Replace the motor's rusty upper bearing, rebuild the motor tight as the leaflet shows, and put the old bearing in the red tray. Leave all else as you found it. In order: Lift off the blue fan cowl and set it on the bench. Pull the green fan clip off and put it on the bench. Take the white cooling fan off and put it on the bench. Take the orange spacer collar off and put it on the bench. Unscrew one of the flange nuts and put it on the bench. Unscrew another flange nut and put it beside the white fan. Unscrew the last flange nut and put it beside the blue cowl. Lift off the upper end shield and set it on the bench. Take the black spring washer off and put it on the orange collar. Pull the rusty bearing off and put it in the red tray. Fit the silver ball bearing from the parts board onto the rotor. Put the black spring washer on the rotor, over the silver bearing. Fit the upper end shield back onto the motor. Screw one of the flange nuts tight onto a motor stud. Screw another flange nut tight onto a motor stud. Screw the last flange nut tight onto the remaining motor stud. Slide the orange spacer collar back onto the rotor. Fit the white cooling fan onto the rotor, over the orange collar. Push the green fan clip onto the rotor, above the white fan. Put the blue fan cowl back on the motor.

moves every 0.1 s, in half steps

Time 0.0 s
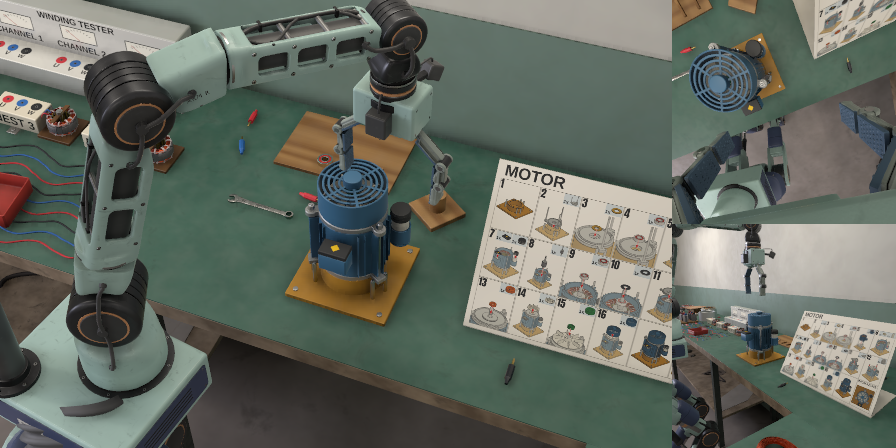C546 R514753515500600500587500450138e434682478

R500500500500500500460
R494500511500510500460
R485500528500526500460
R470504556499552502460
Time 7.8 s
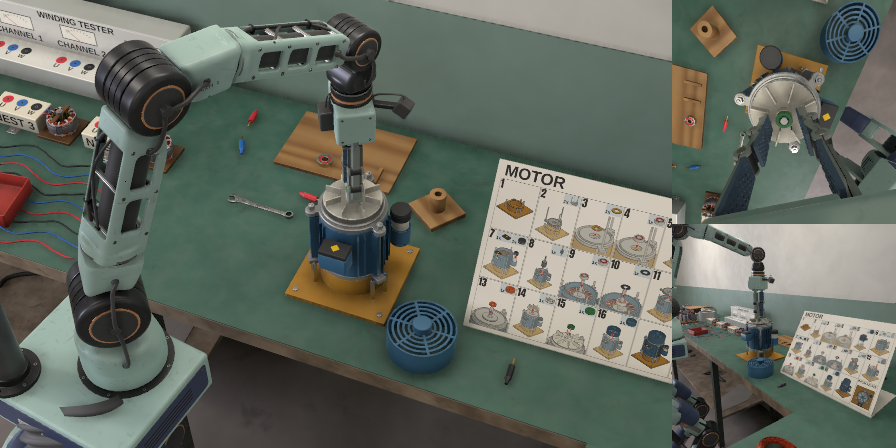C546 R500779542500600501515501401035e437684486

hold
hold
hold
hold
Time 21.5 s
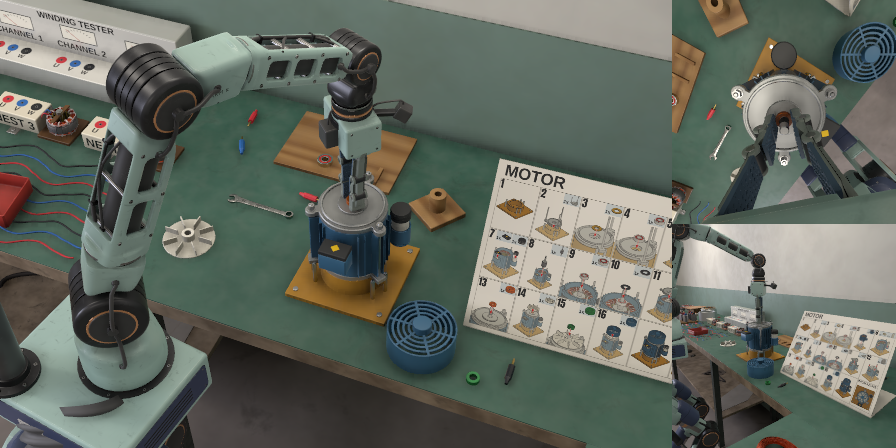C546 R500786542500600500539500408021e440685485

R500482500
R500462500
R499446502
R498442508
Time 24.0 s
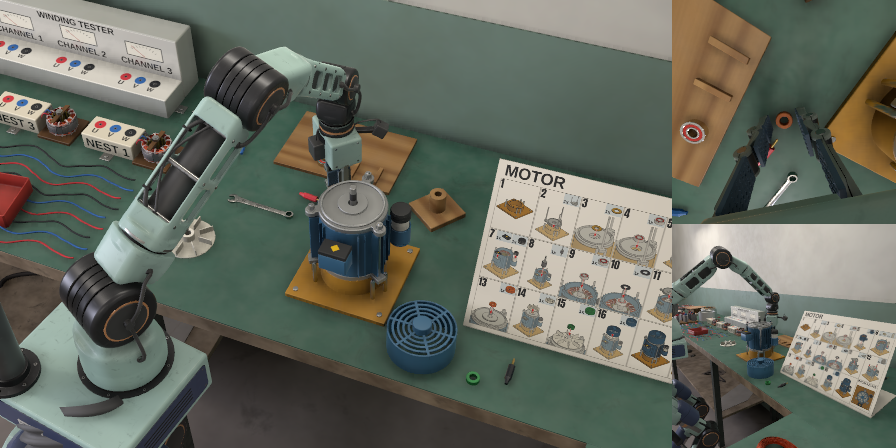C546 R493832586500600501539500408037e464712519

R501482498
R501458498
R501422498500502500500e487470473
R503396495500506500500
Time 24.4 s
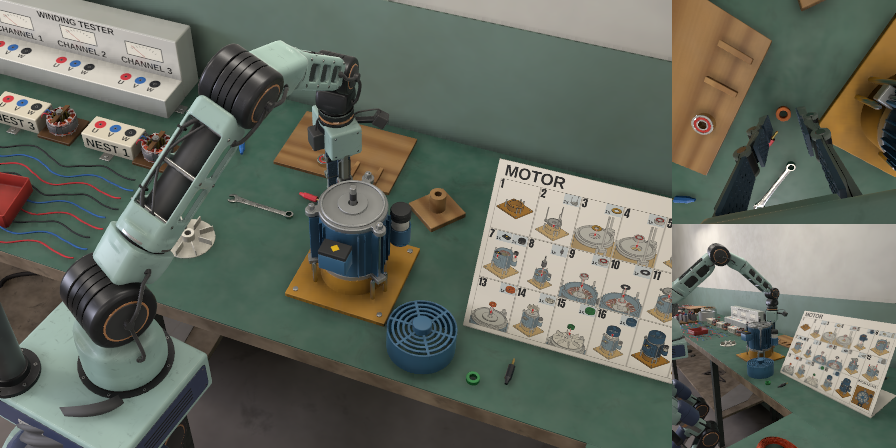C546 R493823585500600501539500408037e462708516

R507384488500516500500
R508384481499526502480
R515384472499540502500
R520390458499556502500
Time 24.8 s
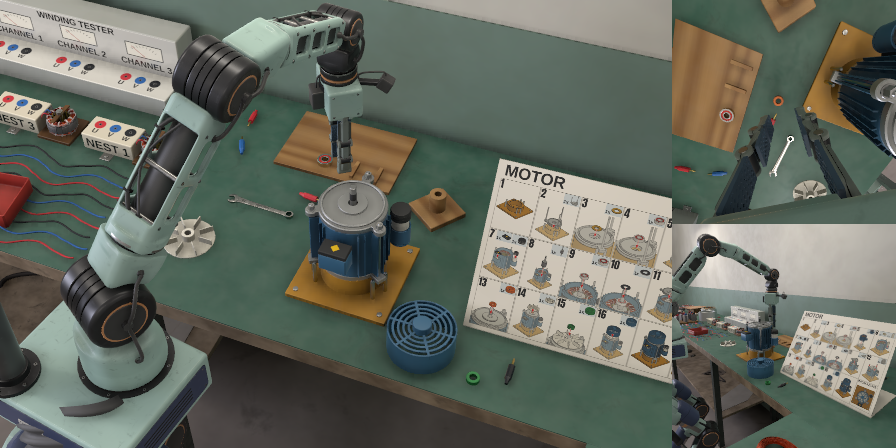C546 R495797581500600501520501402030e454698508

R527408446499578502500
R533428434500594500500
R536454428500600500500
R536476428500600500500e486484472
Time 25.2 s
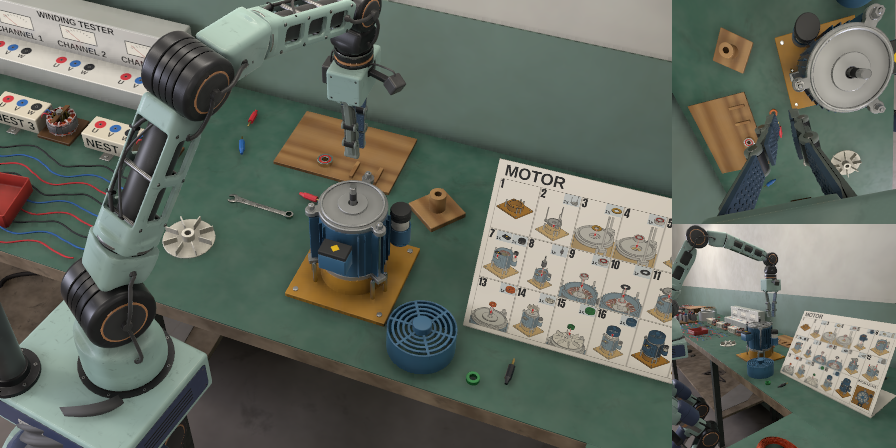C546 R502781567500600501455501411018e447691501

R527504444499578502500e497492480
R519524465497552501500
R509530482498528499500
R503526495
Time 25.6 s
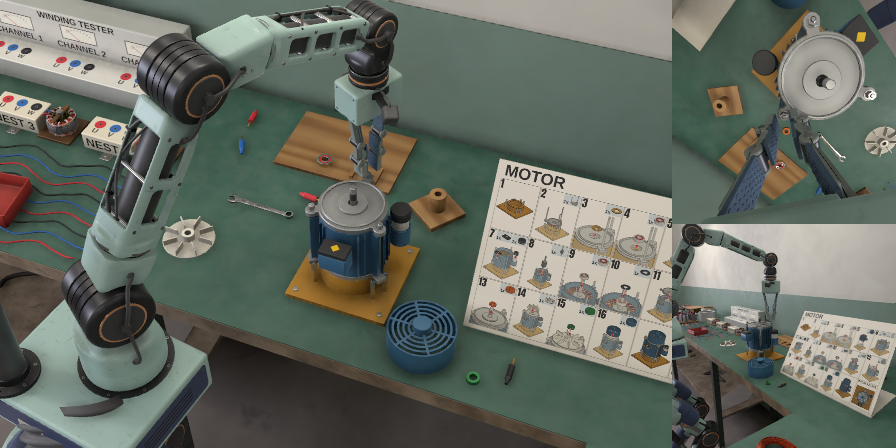C546 R507784559500600501421500438017e447691498

R500514500500500500500
hold
hold
hold
R498500499
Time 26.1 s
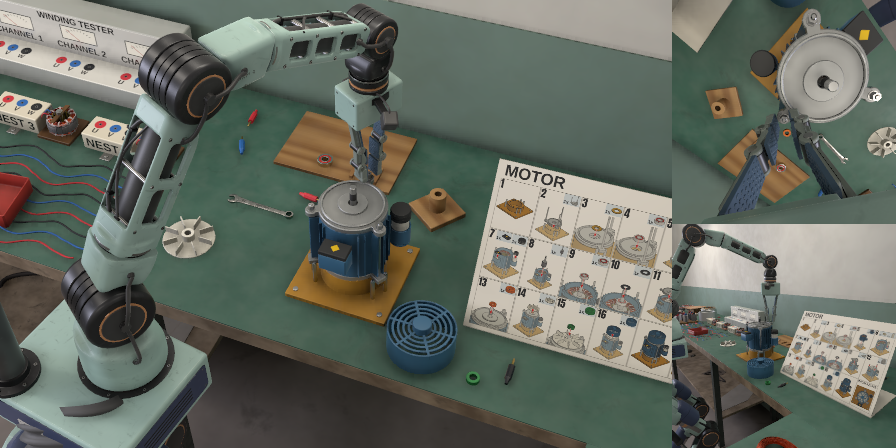C546 R507786559500600501421500438018e447691498

R499502497
hold
R500502500500500500482
hold
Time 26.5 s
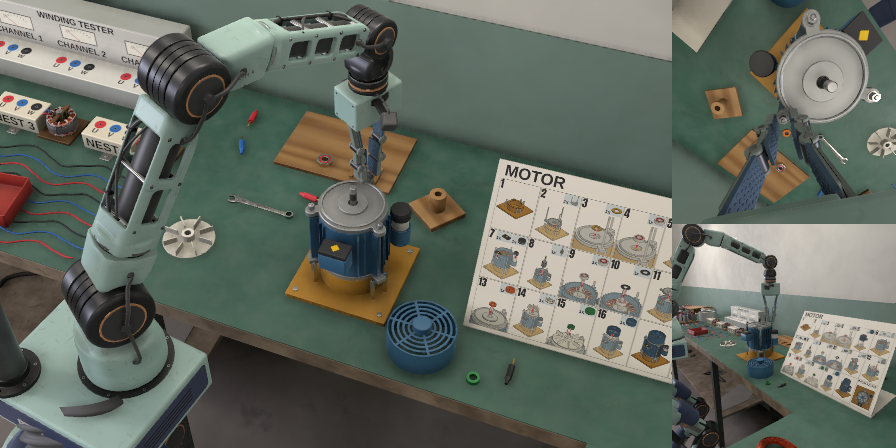C546 R506786559500600501421500438017e447691498

hold
hold
hold
hold
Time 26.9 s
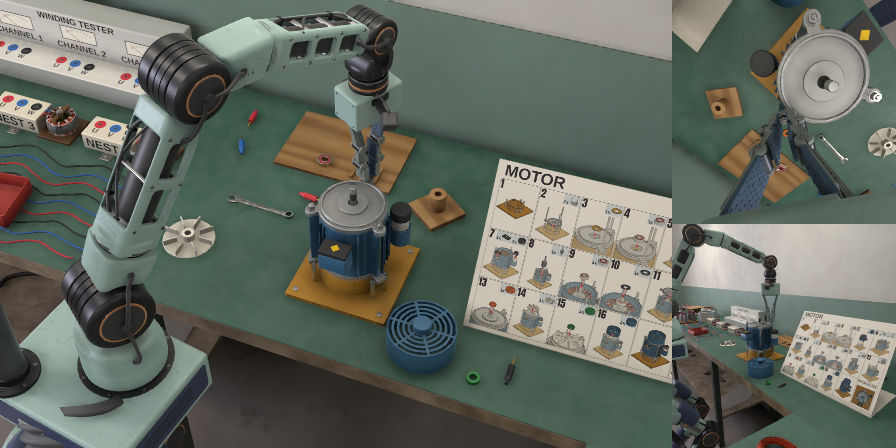C546 R507786559500600501421501438009e447691498

R498500499500494500500
R498500499500466500500
R498500499500432500500
R498500499500406500500
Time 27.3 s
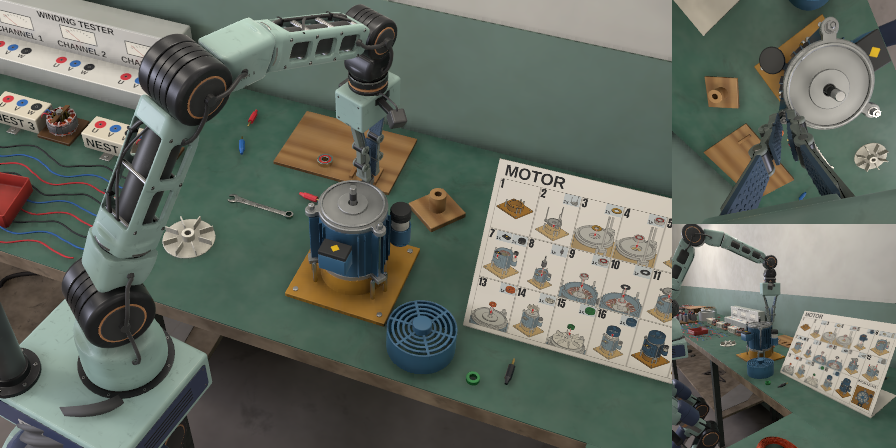C546 R507786559500600501440501420009e448691497

R498500499499390502500
R498500499498382499500
R498500499500384500500e518504483
R500500500499384502500
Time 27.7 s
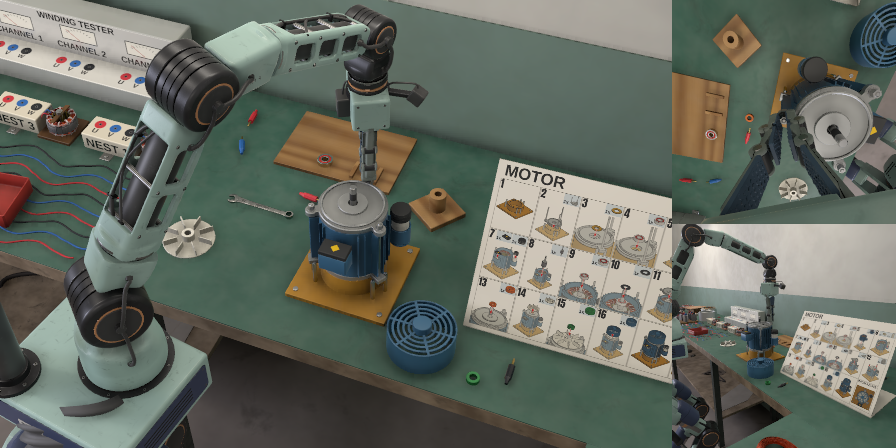C546 R506786559500600501522501402009e451691495

R500500500499384502500
R500500500500384500500
R500500500500382500500
R500502500500384500500
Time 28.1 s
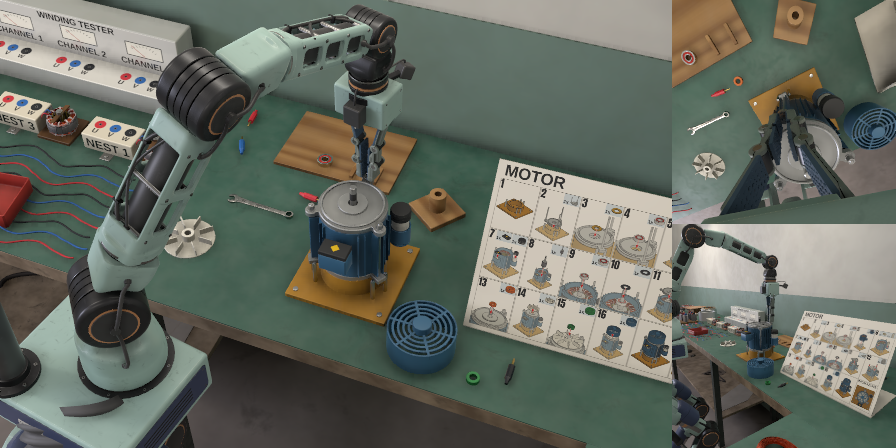C546 R507786559500600501589500455009e454692492

R500502500500384500500e524508481
R500502500500384500500
R500502500500384500500
R498502499500382500500
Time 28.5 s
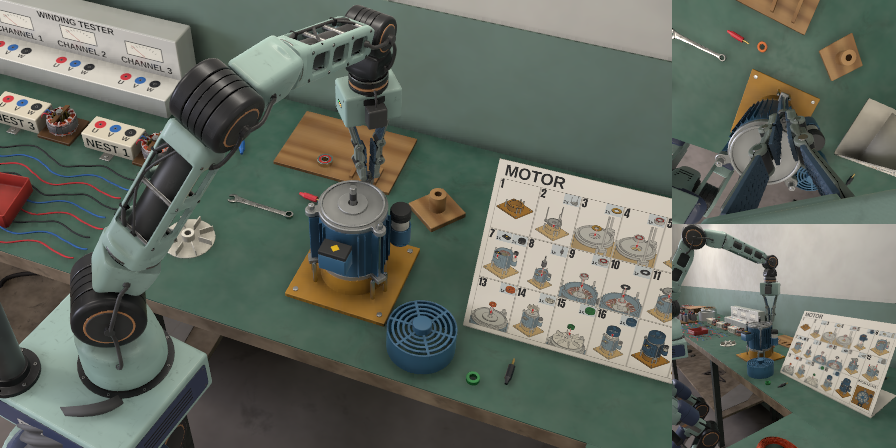C546 R507786559500600501592500540009e459694488

R498502499500384500500
R500502500500398500500e526514482
R500502500500418500510
R500502500500452500507
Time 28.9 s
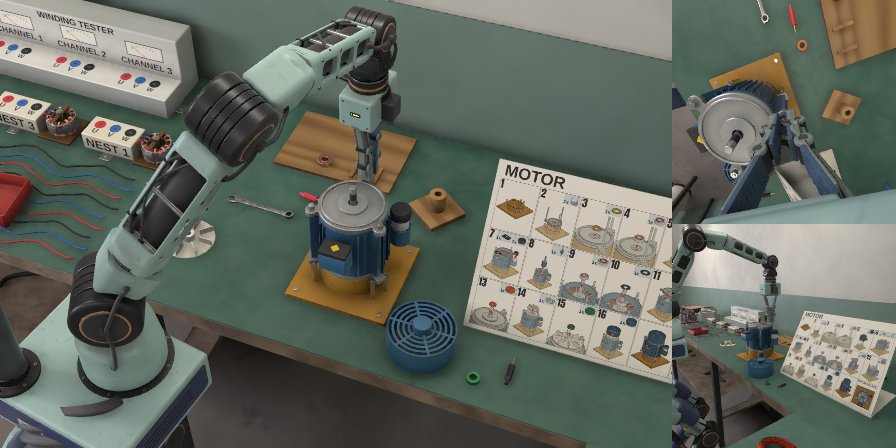C546 R507786559500600501539499592009e463696484

R500502500500482500500
hold
R501500498500506500500
R499500497500536500500
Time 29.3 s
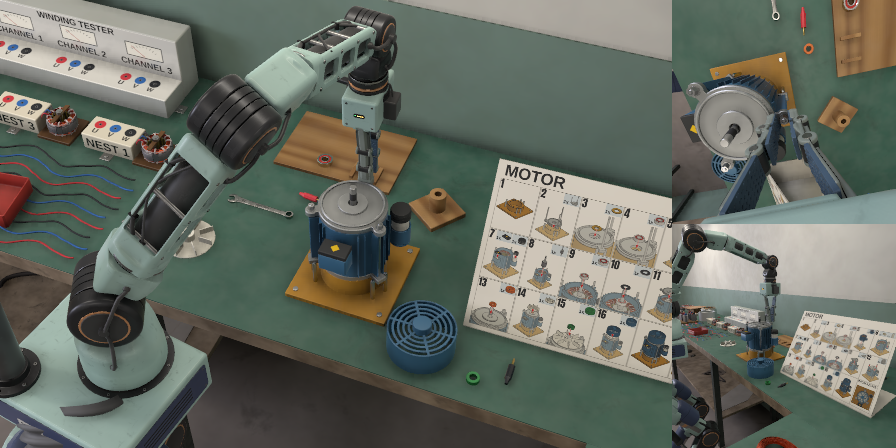C546 R507786559500600501533499595016e464697484

R498502499500570500500
R499502502499596502500
R499502502499610502500
R499502502500618500500e480492516
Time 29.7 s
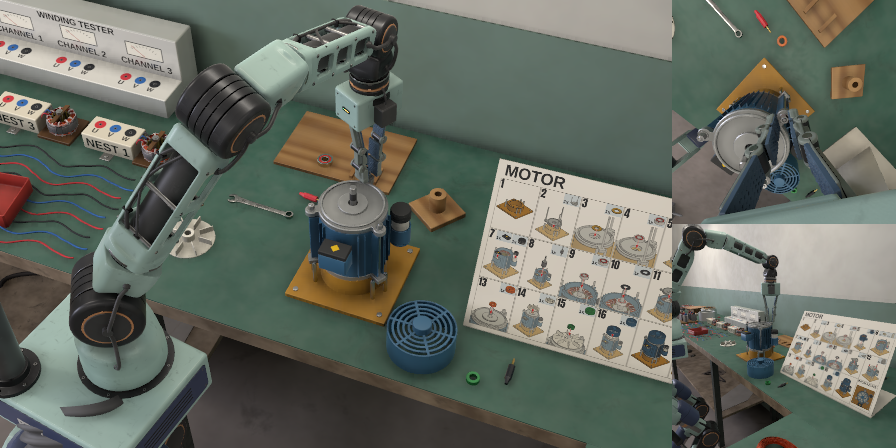C546 R507786558500600500584500555016e459694488

R499502502501618498500
R501502503500616500500
R499502502500618500500
R500500500500618500500
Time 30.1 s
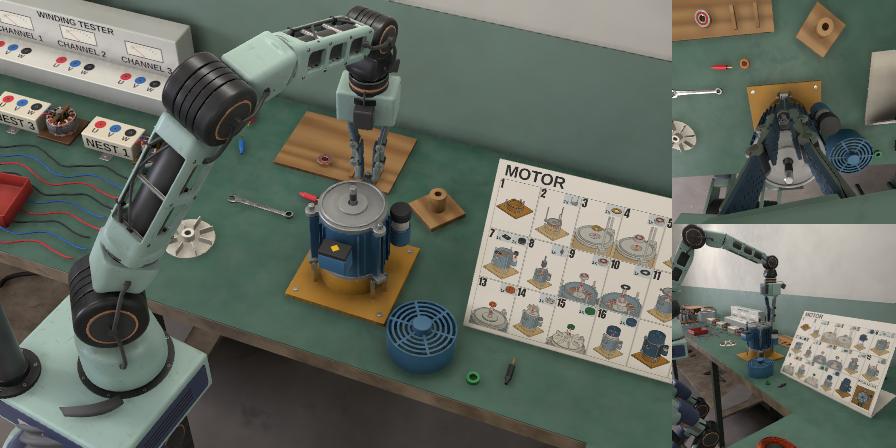C546 R506787559500600500595500469016e455693491

R501498498500618500500
R502500501500618500500e489496512
R500500500500616500500
R496500498499616502500
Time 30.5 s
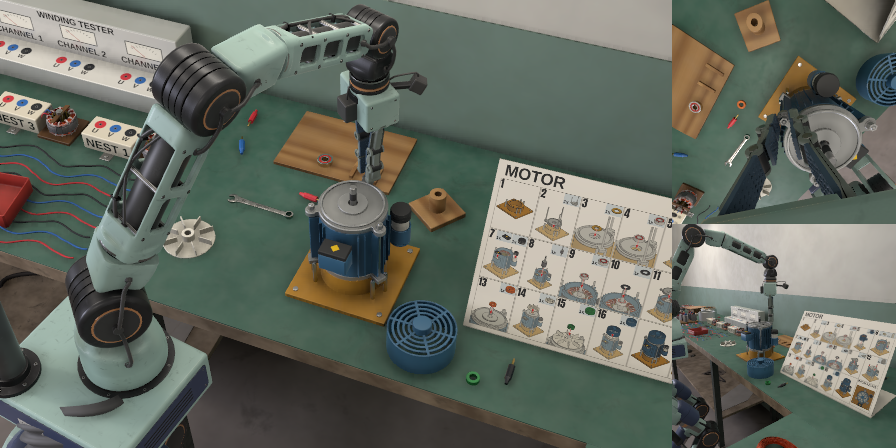C546 R507786559500600501536501407016e452691494

R497502501500618500500
R500502500500618500500
R498502499500616500500
R500502500498618499500
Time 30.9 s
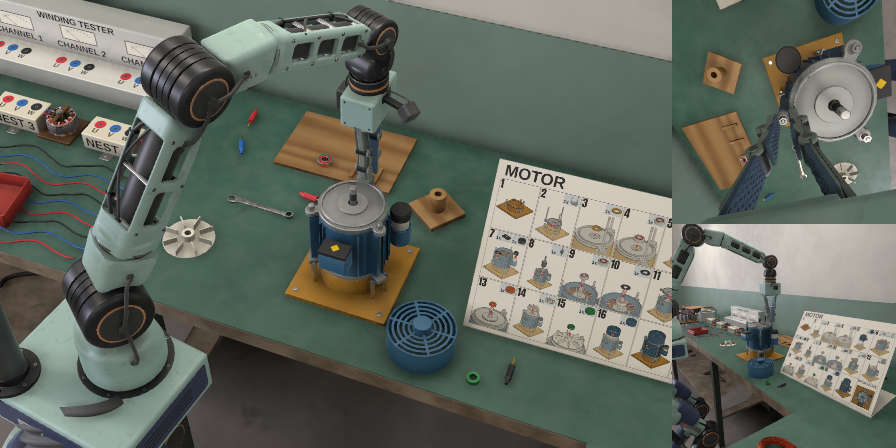C546 R507786558500600501450501413016e448691498

R499502502500616500500e493500510
R499500502500604500500
R500500500500582500484
R499500502500548500500
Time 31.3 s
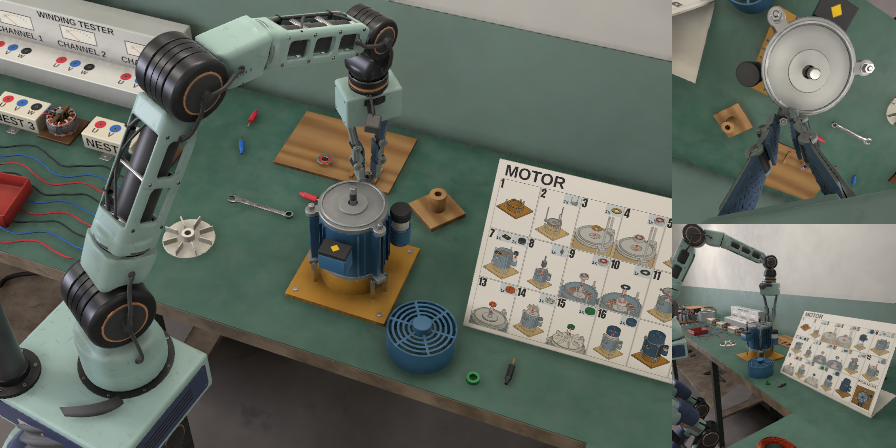C546 R506786559500600500404500473016e446691500

R500500500500516500500
hold
hold
hold
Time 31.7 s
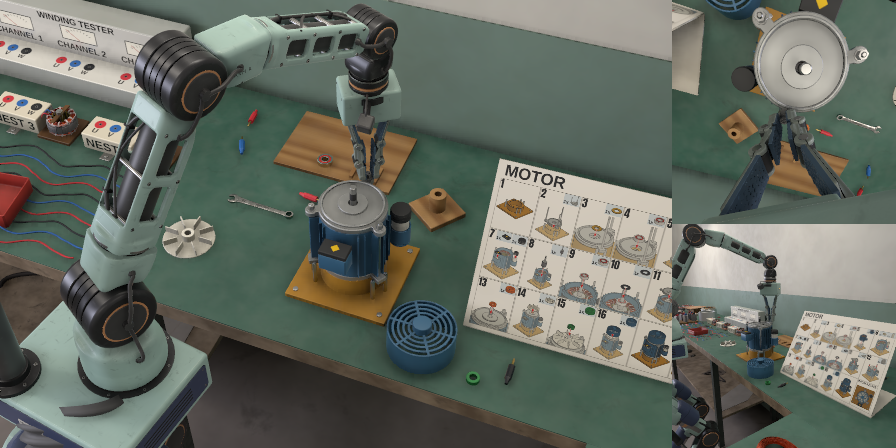C546 R507786559500600501402500480009e446691500

R498500499500494500500
R498500499500464500500
R498500499500430500500
R498500499500404500500
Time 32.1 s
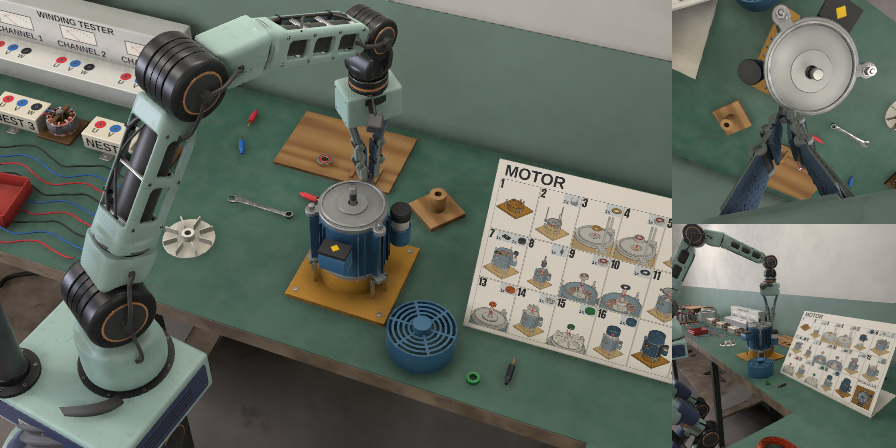C546 R507786559500600501411501455009e446691499

R498500499500388500500
R498500499500384500500
R500500500500382500500e520504484
R500500500500380500500
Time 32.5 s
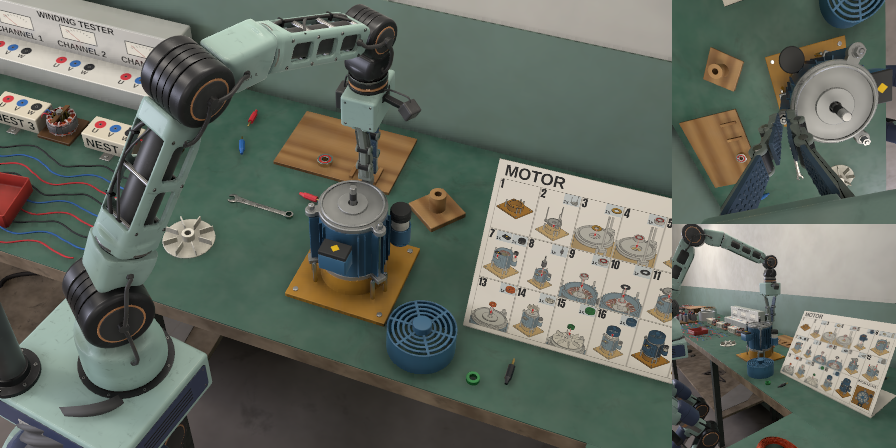C546 R507786559500600501475501403009e449691496

R500500500500380500500
R500502500500382500500
R500502500500384500500
R500502500500382500500
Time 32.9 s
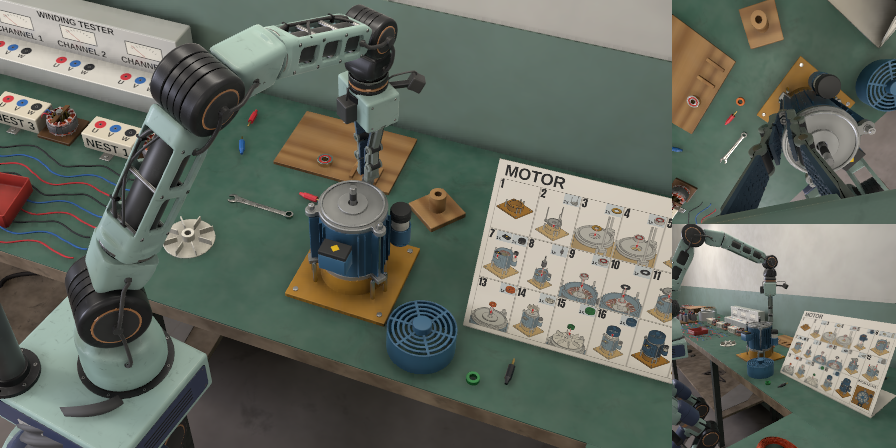C546 R507786559500600501560501420009e452692493

R500502500500382500500e521506482
R500502500500384500500
R500502500500384500500
R500502500500382500500
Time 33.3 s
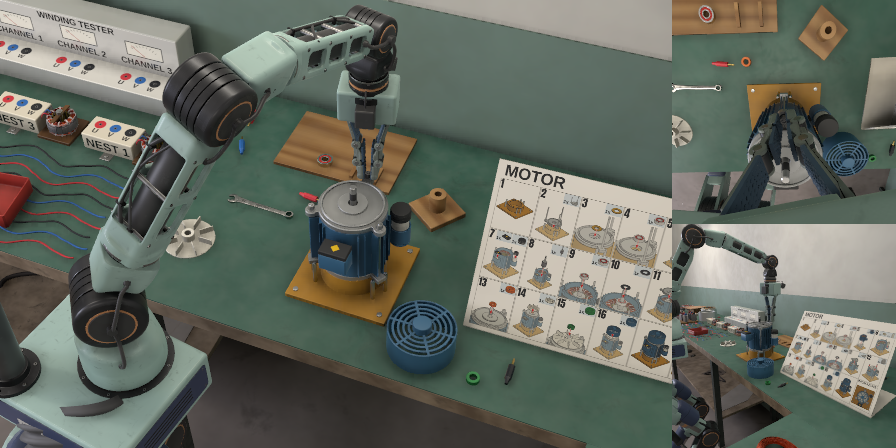C546 R507786559500600501600500497009e456693490

R500502500500384500500
R500502500500384500500e525512479
R500502500498384499500
R500502500500396500500
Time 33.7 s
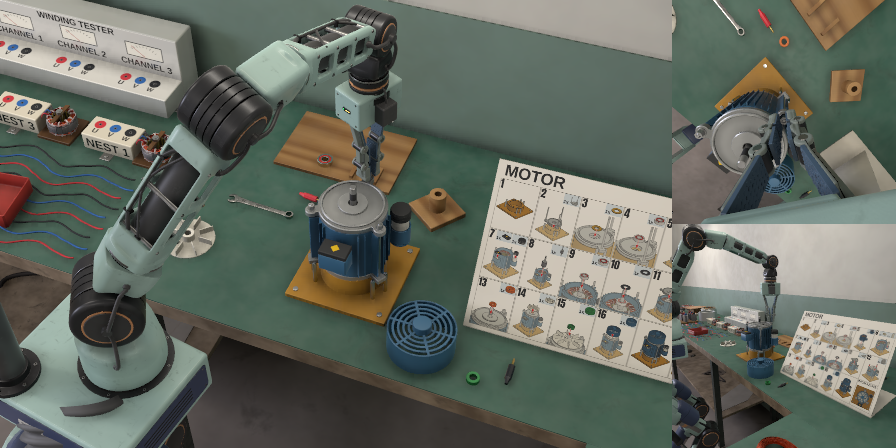C546 R507786559500600500566500575009e461695486

R500502500500418500510
R500502500500452500507
R501502498500482500500
hold
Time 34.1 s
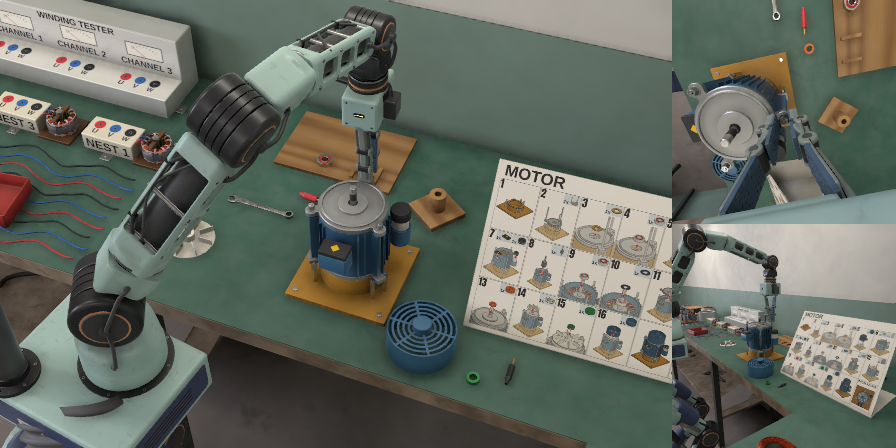C546 R506786559500600500531500595016e463696484

hold
hold
R500502500500536500500
R500502500500574500500
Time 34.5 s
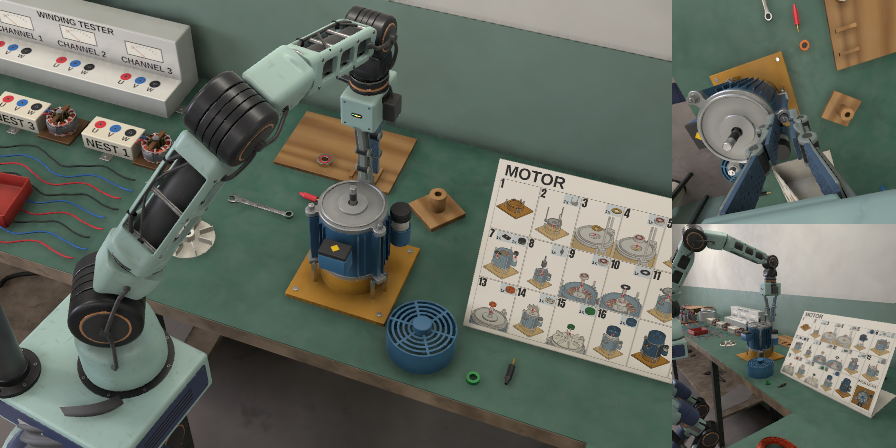C546 R507786558500600500549500587016e463696485

R497502501500596500500e484492514
R497502501500608500500
R499502502500616500500
R498502504500616500500
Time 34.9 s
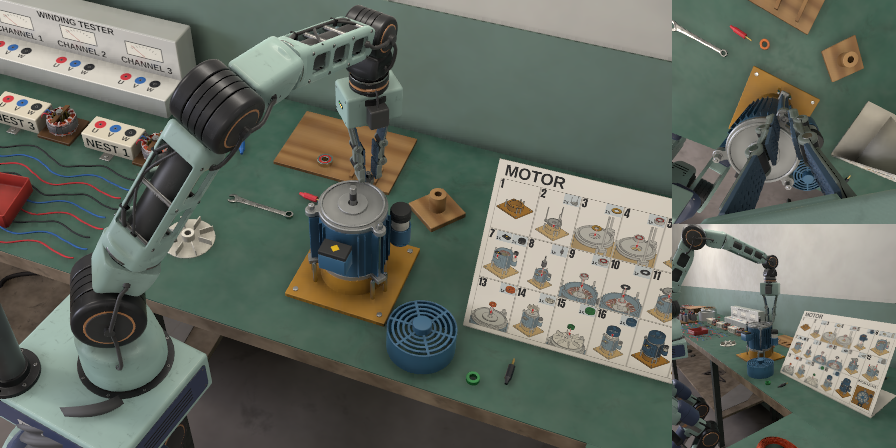C546 R507786558500600500597500523016e458694488

R498502504500618500500
R499502502500616500500
R502500501501616498500e484494512
R500498500501616498500
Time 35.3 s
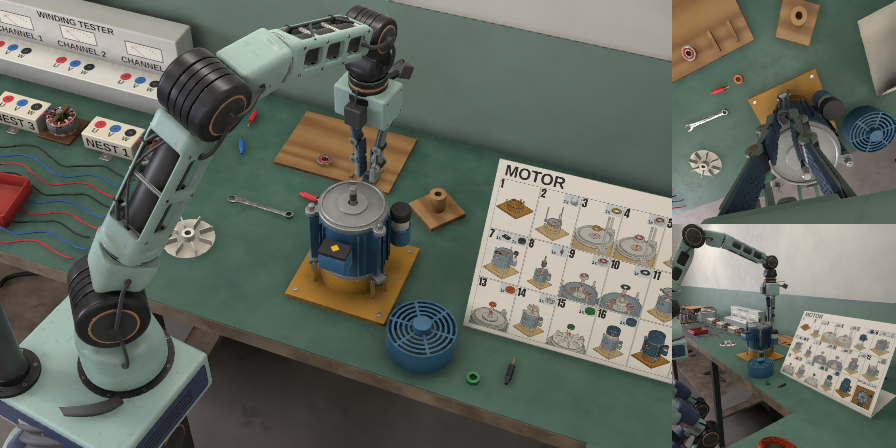C546 R506786559500600501580500439016e454692492

R500498500500616500500
R500500500500618500500
R498502499500618500500
R498502499500618500500
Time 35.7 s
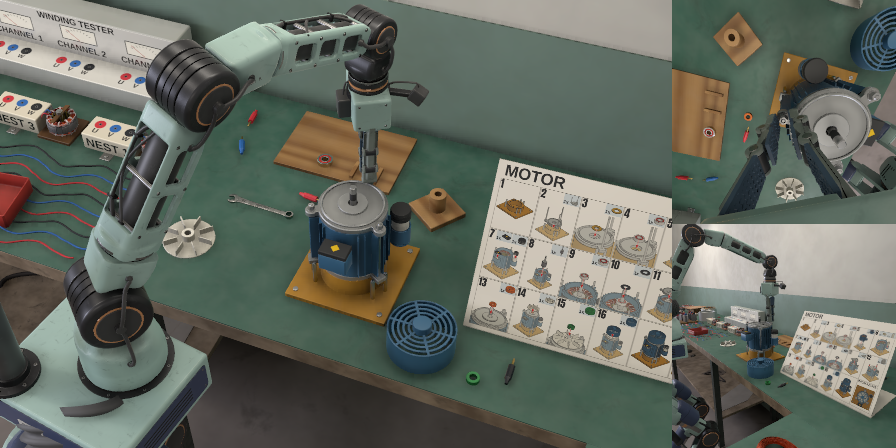C546 R507786558500600501502501400016e450691495

R500502500500616500500
R500502500500616500500e493498510
R499502502500618500500
R499500502500614500500
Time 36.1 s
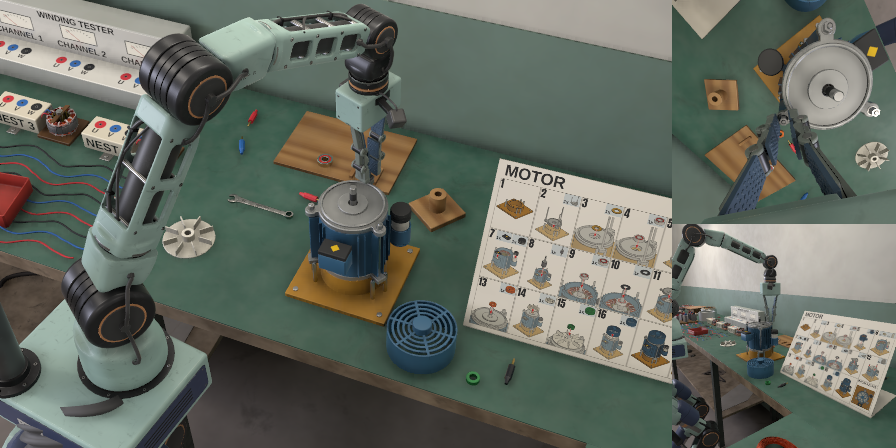C546 R507786558500600500425500434016e448691498

R499500502500604500500
R500500500500586500484
R500500500500550500500
hold
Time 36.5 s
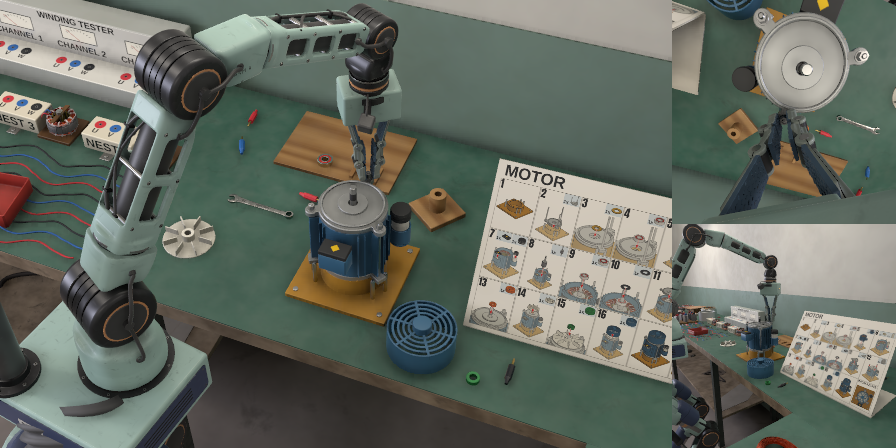C546 R507786559500600500402500480010e446691500

hold
hold
hold
R498500499500494500500
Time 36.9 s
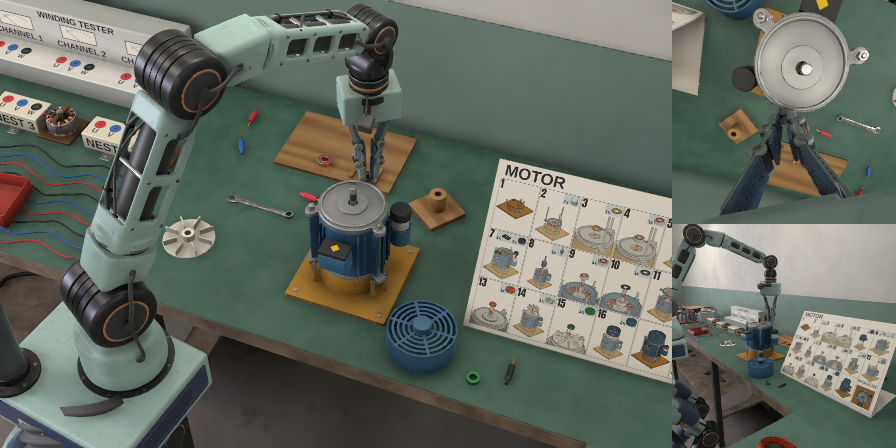C546 R507786559500600500402500479009e446691500

R498500499500466500500
R498500499500432500500
R498500499500404500500
R498500499500388500500e515502481
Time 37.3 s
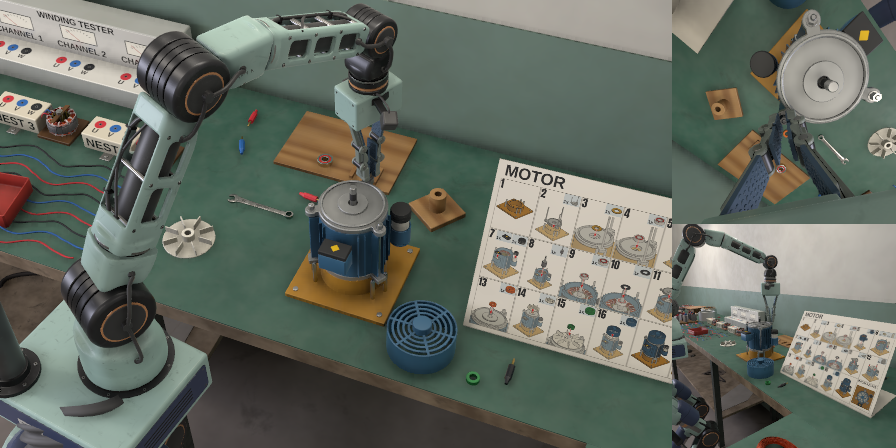C546 R507786559500600500428500430009e447691499

R498500499500384500500
R498500499502382501500
R498500499499380502500
R498500499499382502500
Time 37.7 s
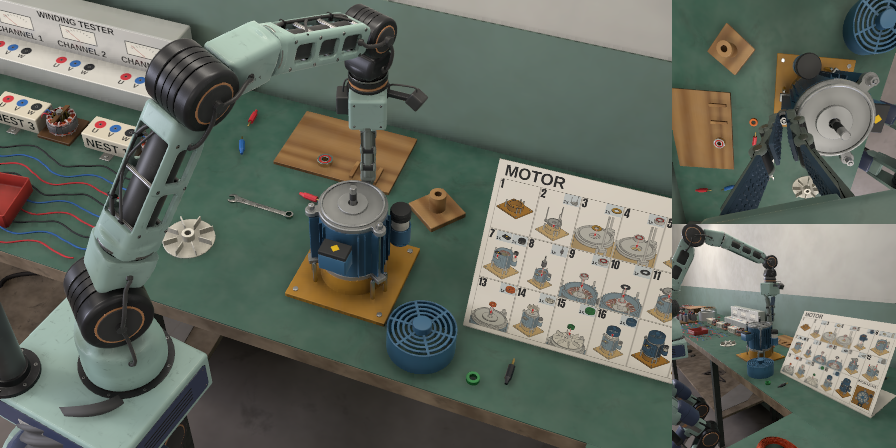C546 R507786559500600500508500400009e450691496

R498500499499380502500
R498500499499382502500
R498500499499384502500e521506482
R499500497499384502500
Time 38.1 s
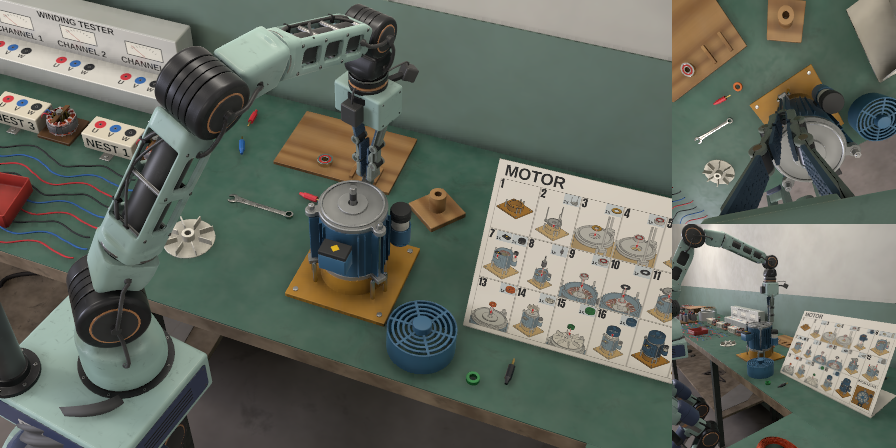C546 R507786559500600501583500444009e453692493

R499500497499384502500
R499502497499382502500
R499502497499382502500
R499502497500382500500e525510479
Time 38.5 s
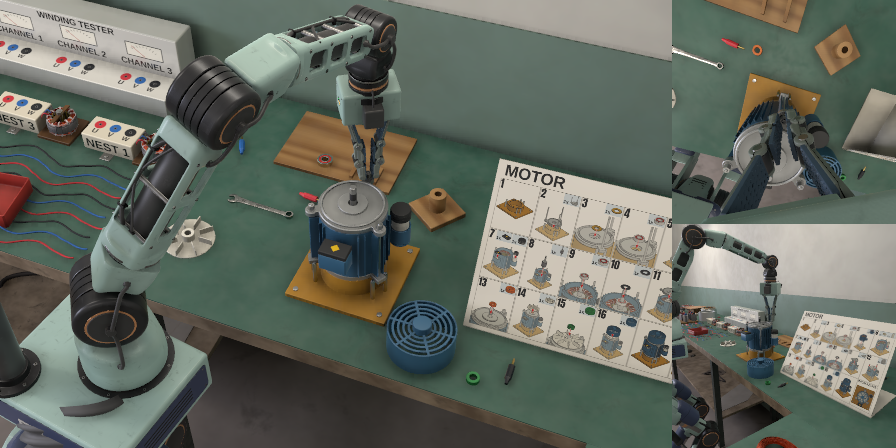C546 R506786559500600501595500530009e457693489

R499502497500382500500
R501502498500386500500
R501502498500398500500
R501502498500418500510
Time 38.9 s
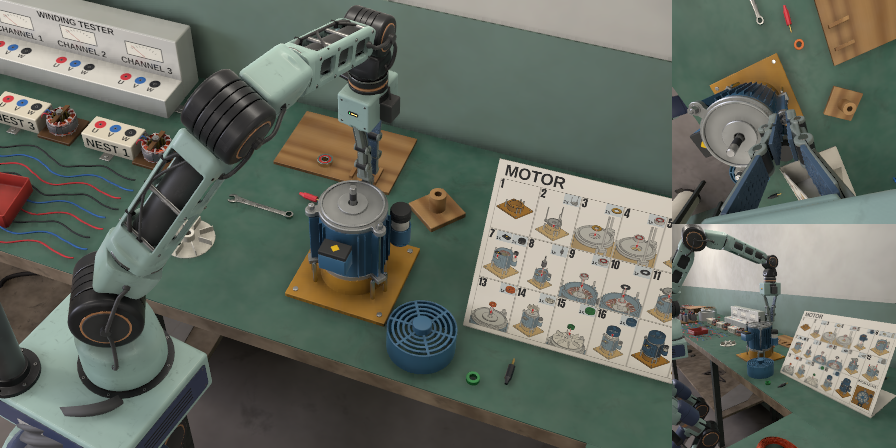C546 R506786559500600501544499590009e462696485

R501502498500452500507
hold
hold
R500500500500506500500
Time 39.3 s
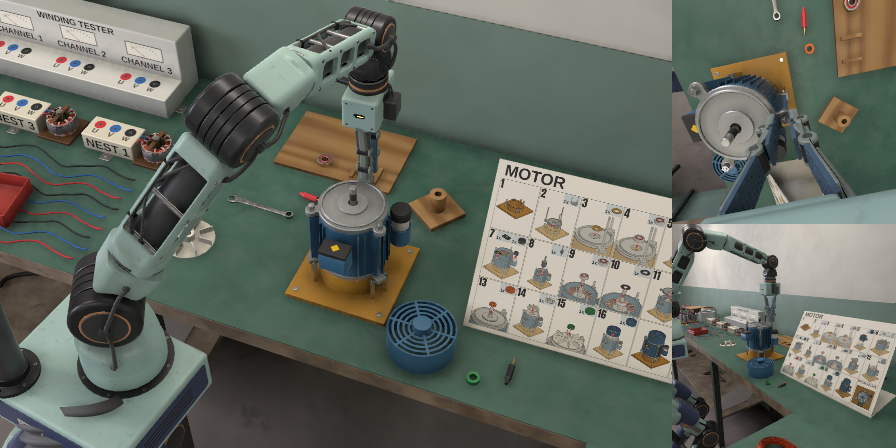C546 R506786558500600501532499595016e463696484

R500500500500536500500
R500500500500568500500
R499500502500594500500e485492515
R499500502500610500500
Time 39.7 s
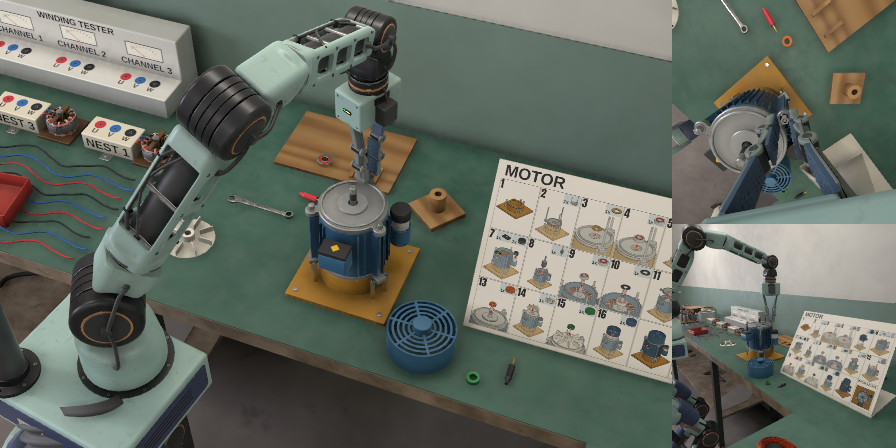C546 R506786558500600501578500563016e460695486

R500500500500616500500
R500500500500616500500
R500500500500618500500
R500500500500616500500
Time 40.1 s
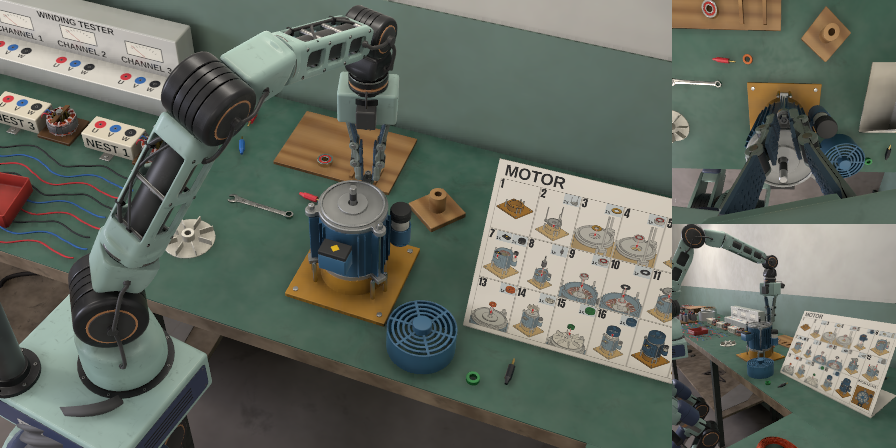C546 R506786558500600501598500479016e455693490

R502500501500618500500e488496514
R500500500500618500500
R500500500500616500500
R500500500500614500500
